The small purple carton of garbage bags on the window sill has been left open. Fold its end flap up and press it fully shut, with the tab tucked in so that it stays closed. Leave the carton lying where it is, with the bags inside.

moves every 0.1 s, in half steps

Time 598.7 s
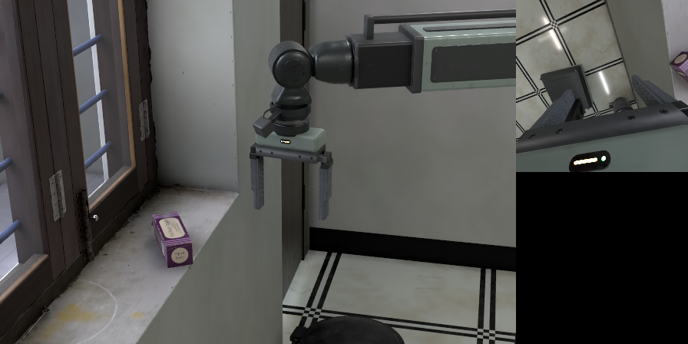C523 R509664588500600500408500538110e534597591

R500500500500500500460
R474500508492506506460
R433496522481516515460
R404492537475522520460
R398488543473524524460
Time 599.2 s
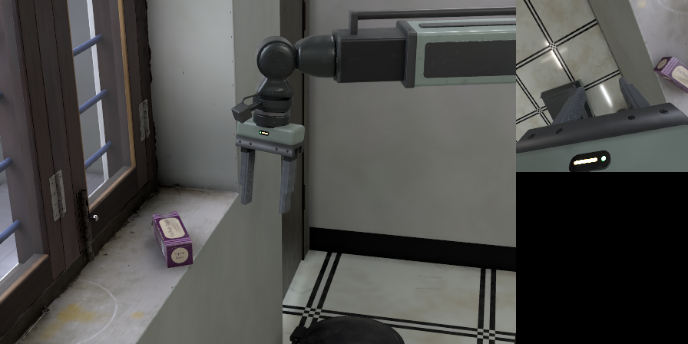C523 R495663593489599487413497549049e529597601

R401482550473524524460
R407478556477524523475
R411474561479524522500
R416472565480526524500
R420470571480526524500
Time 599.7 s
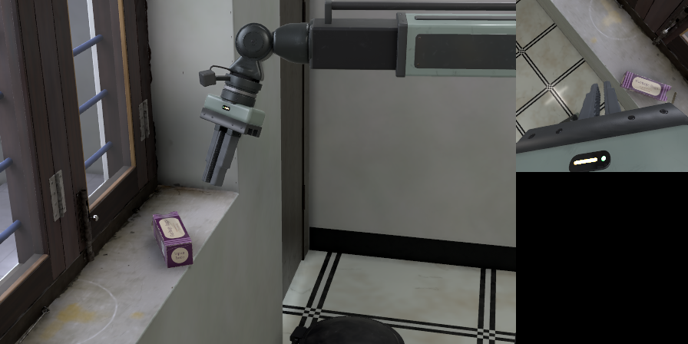C523 R471657608466590472427493568010e520597622

R425468575481524522500
R429466580481524522500
R434466581483524521500
R441464584485524520500
R443464587485524520500
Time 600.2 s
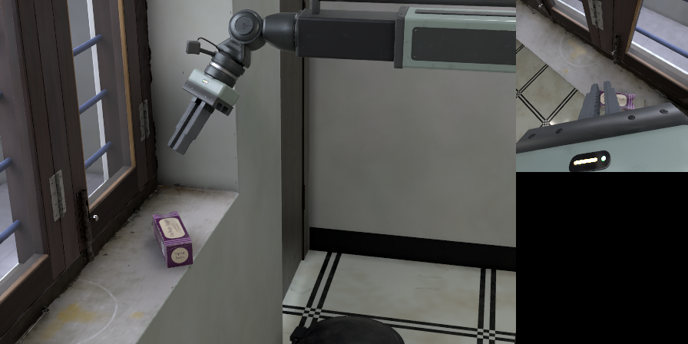C523 R454648629444577468444494583010e516597643

R448462591485524520500
R452462593486524519500
R459462596488524518500
R463462595488524518500
R467462597488524518500
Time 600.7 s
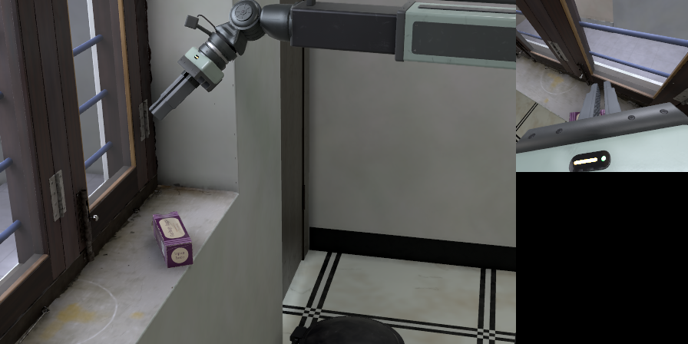C523 R442639654427563473464498593010e515597662

R471462600488524518500
R480472577492518513500
R492486534
hold
hold
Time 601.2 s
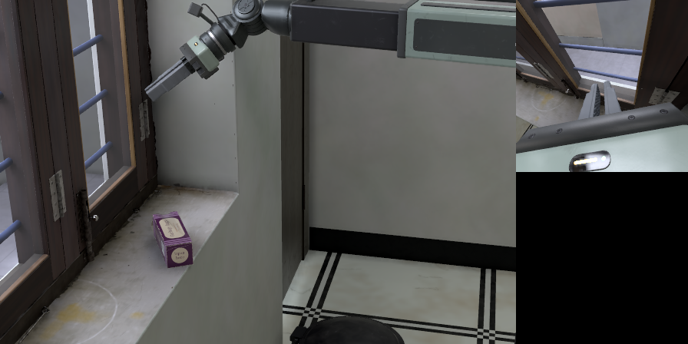C523 R439635667420556478474500596010e515597672

hold
hold
R499500498
hold
R499498498
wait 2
R500500500500500500500
R500502500
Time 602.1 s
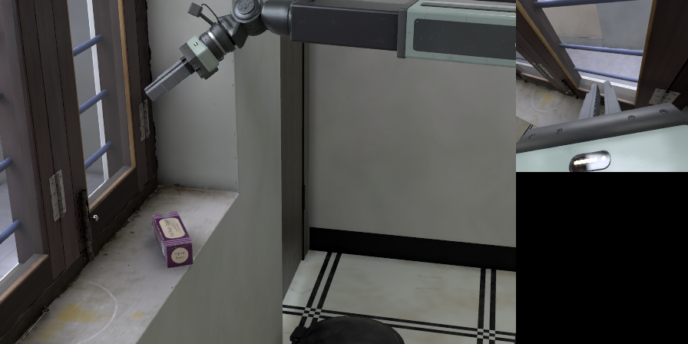C523 R439634667420556478474500596010e515597671

R500510500e500510500
R500520500e502520499
R500530500e502530499
R500538500e500538500
R500546500e499544498
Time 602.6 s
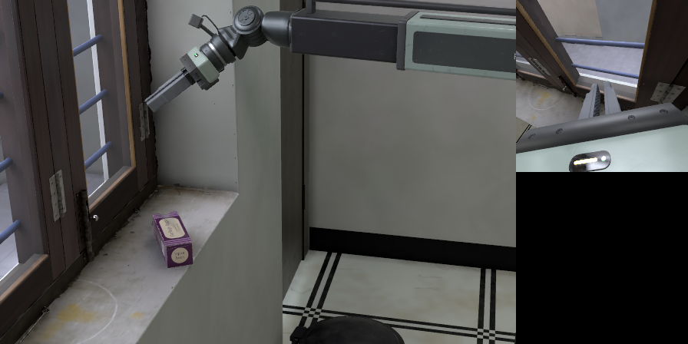C523 R439641667420556478474500596010e515603671

R500554500e496546498
R499558498e493546497
R499556498e496546498
R500552500e499546498
R501552502e500546500
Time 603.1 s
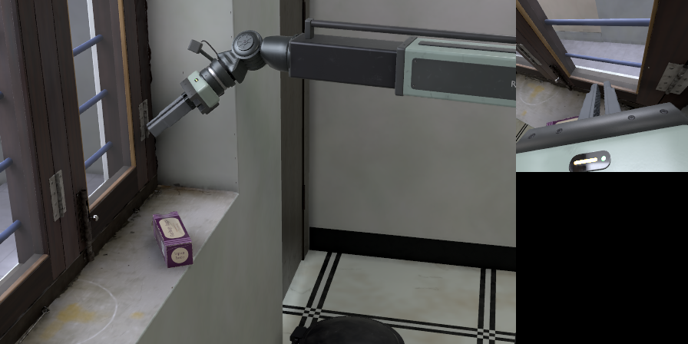C523 R438655667421557478474500596010e515615671

R501550502e500546500
R500550500e500546500
R500550500e499546498
R500550500e499546498
R500550500e499546498
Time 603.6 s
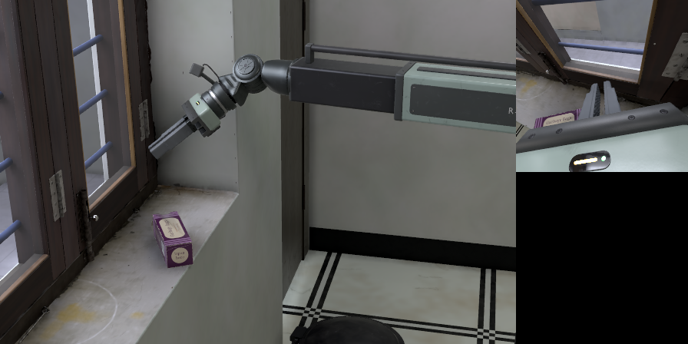C523 R438667667421557478474500596010e515628671

R500552500e499544498
R500552500e499546498
R500550500e499546498
R500550500e499544498
R500552500e499546498
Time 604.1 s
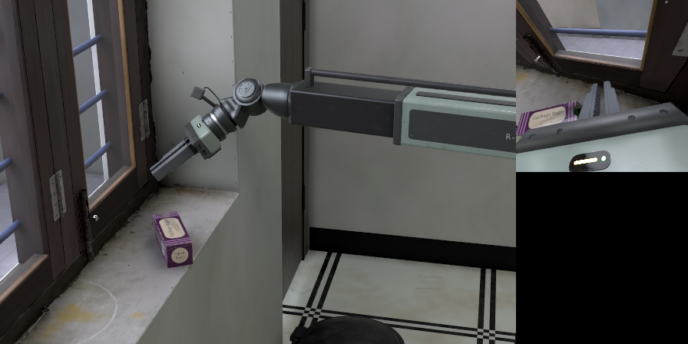C523 R438680667421557478474500596010e515640671

R500550500e499544498
R502550499e500544500
R500550500e500544500
R500550500e499546498
R500546500e502546499
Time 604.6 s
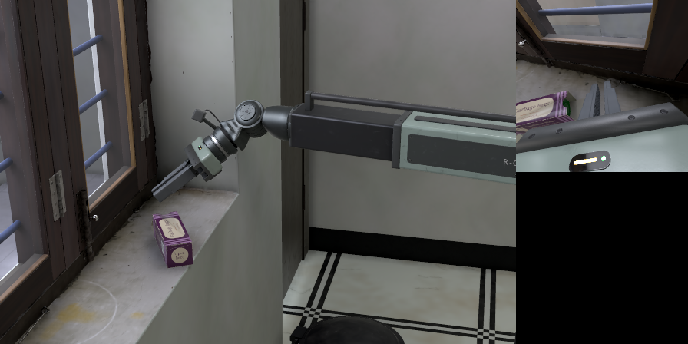C523 R438692667421557478474500596010e515653671

R500538500e504544499
R500526500e503532501
R500516500e502518499
hold
hold
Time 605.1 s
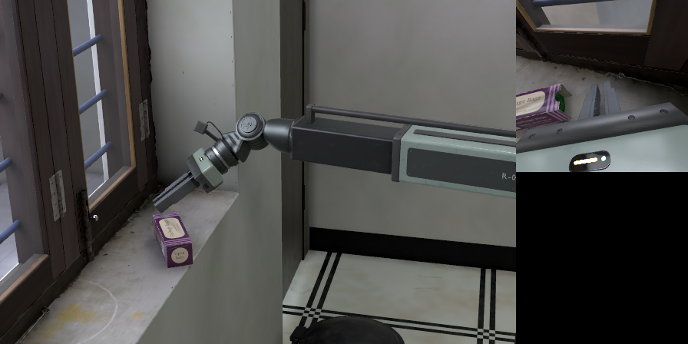C523 R439697667420556478474500596010e515660671

hold
hold
R501510494501502494500
R500520493502502489500
R500522493504502488500
R499520496503500491500
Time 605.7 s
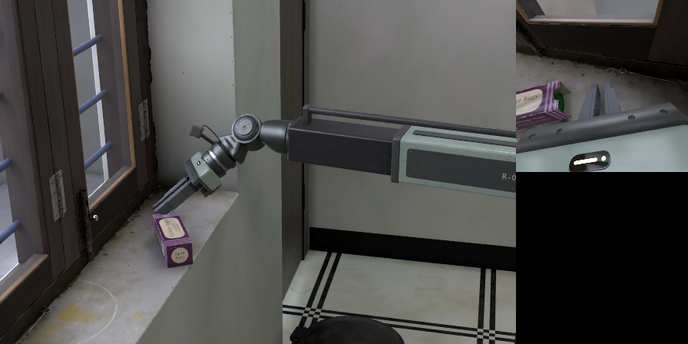C523 R439701665423561480475500597010e513660670

R503512493503500493500
R503504491501500497500
R503492491498500504500
R503482493498500508500
R503478493498500511500
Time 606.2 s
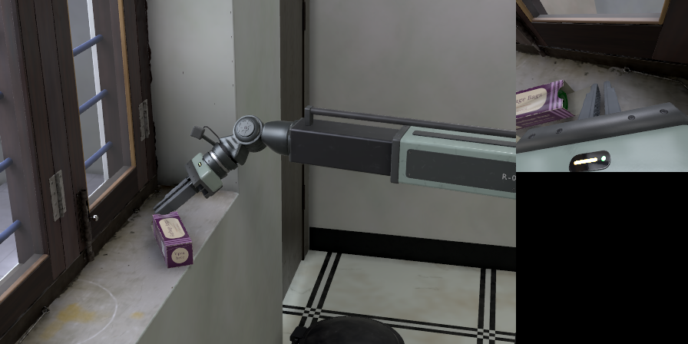C523 R439700664422560480475500597010e514660668

R503476491498500511500
R504476488495500511500
R505478487497500509500
R504486492499500506500
hold
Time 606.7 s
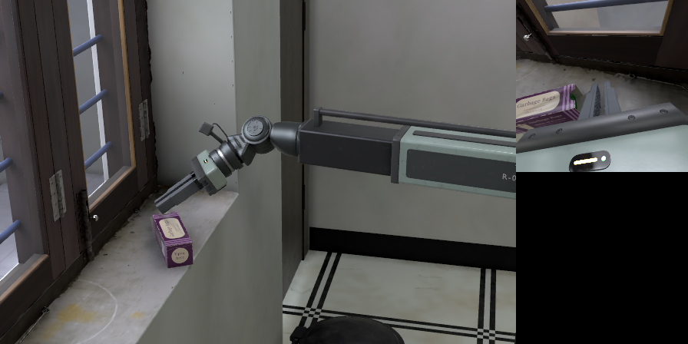C523 R440695661418553479475500597010e519660666

hold
R500498500500500500500
hold
hold
R497502509
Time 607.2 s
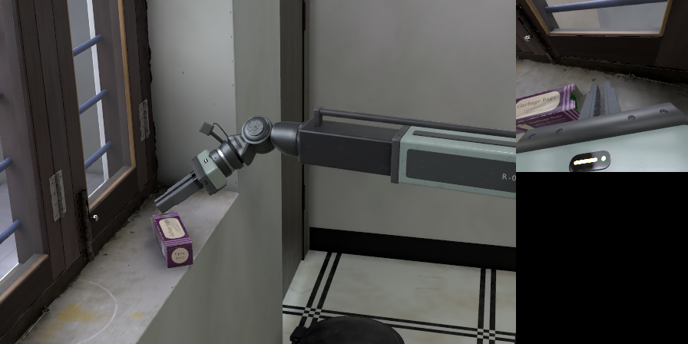C523 R440695661418553479475500597010e519660666

R492506517501498497500
R495524513504498488500
R497534502505500482500
R502514492502502492500
R504486485497500507500
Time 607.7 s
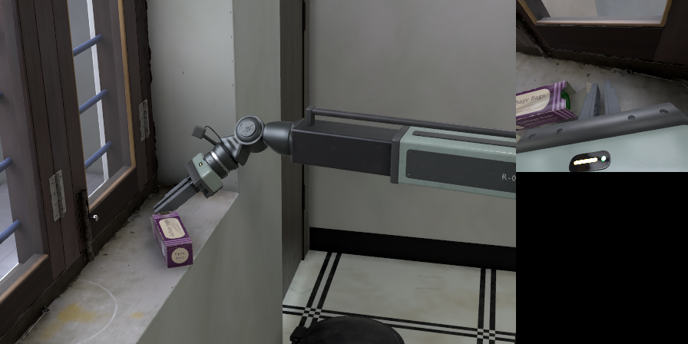C523 R439700663422559480475500597010e515660667

R509472482496500512500
R508472480497500514500
R506474481498500511500
R506478481497500509500
R504486488
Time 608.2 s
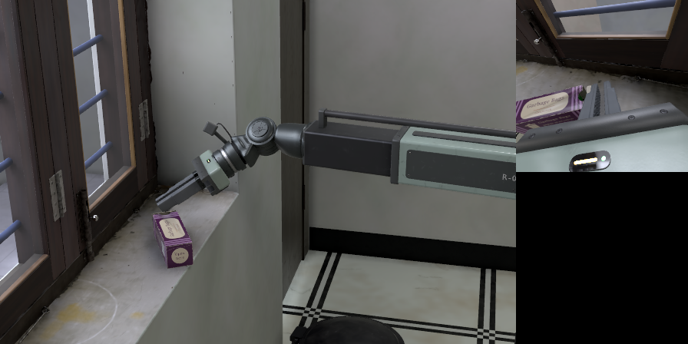C523 R441693658416549478475500597010e521660664

R501494494499500503500
hold
hold
R501498504479504495500
R502496506459510489500
R503496505449516486500
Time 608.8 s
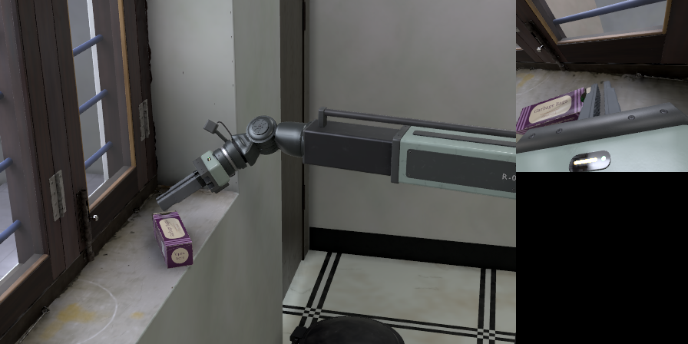C523 R442692658416548474478515596010e521660666

R504496499448518484500
R502500496449518482500
R500504493449514479500
R501504487453508477500
R503504486457504476500
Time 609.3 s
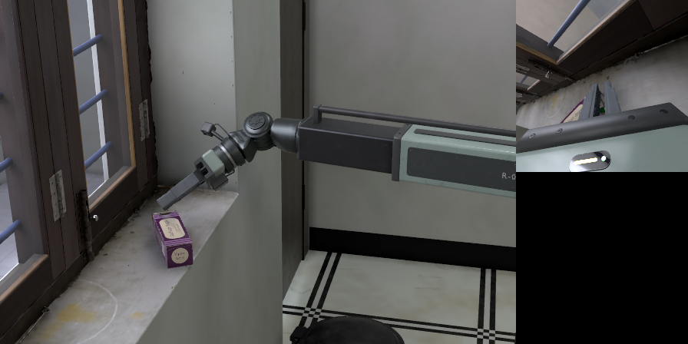C523 R442692657421548463498559581010e518660672

R501506484473500482500
R499506484489498491500
R500504486
R502500489
R504498488
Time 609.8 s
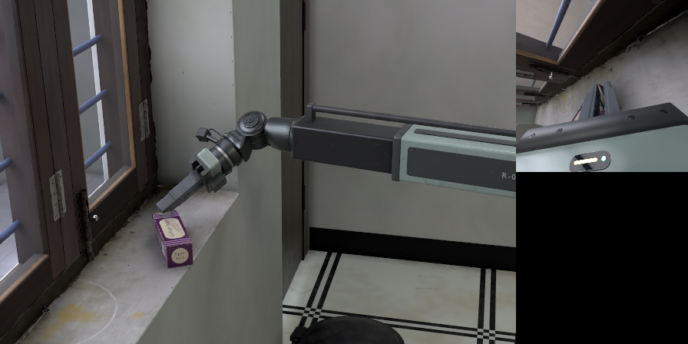C523 R442693653425550457503568573010e516660672

R504496488501502502500
R502494489
R503496491501502502500
hold
R501500497499500503500
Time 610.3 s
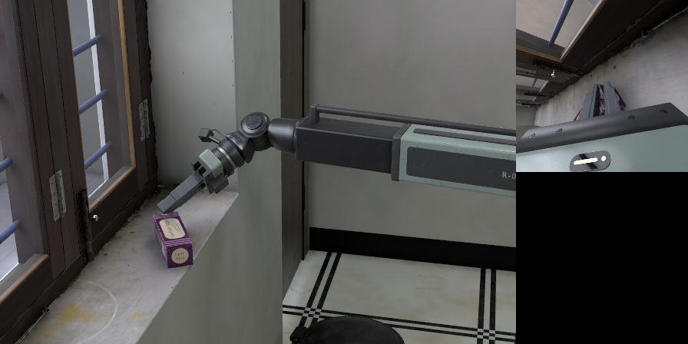C523 R443693651424550458504568573010e518659669

hold
R500500500
hold
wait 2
R501500502
hold
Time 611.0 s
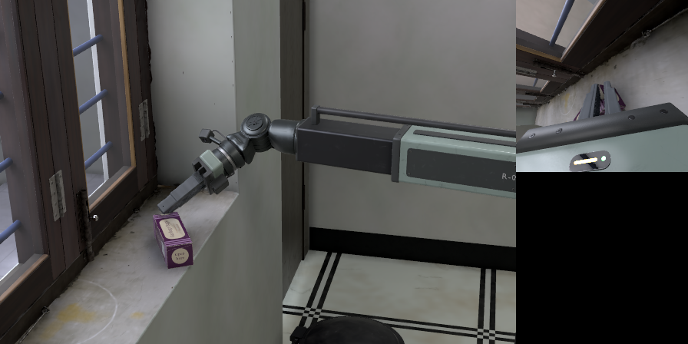C523 R443693651424549458503568573010e518660669

hold
hold
R499490506501504504500
R501478509501512512540
R526462502507520522540
R554452490515526529540
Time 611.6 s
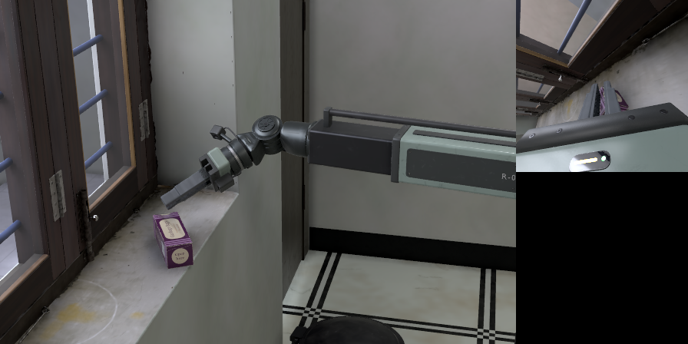C523 R447687651415541467503566575011e524660666

R581456488520524525540
R591470491522516519540
R592480493525510515530
R579488492522506511500
R547496495513504505500
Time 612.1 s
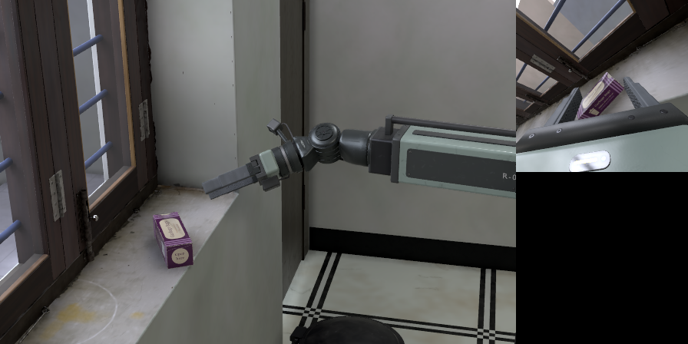C523 R469681649407532485504551586080e553659651

R516500499
hold
hold
hold
hold
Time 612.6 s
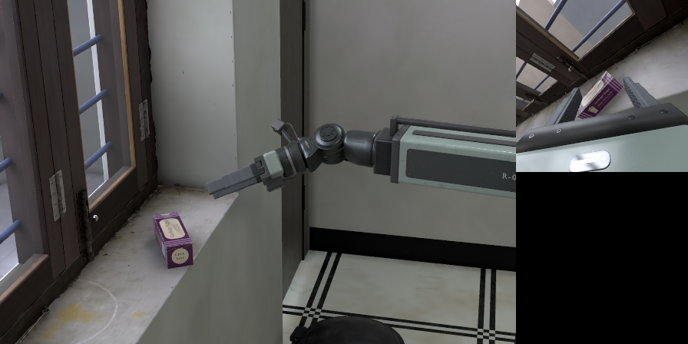C523 R469681649406532486504550586080e555659650

hold
hold
hold
hold
hold
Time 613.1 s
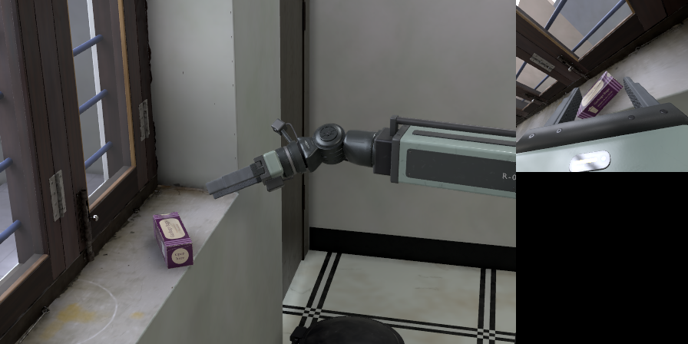C523 R469681649406532486504550586080e555659650

done
